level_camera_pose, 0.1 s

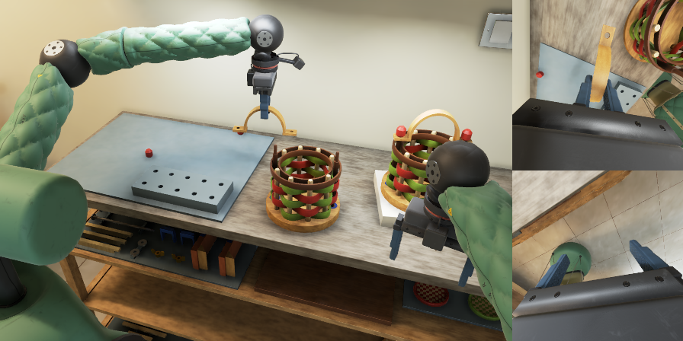R 301 580 540, 0 100 0, 85 0 -53, 110. L 18 519 1034, 0 100 1, -16 1 -99, 21. Camera 718, -1 57 82, 100 1 0
R575645385500600500585500447110 L504630509500600501484501401021

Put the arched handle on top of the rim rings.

L511624497500600501482501402000
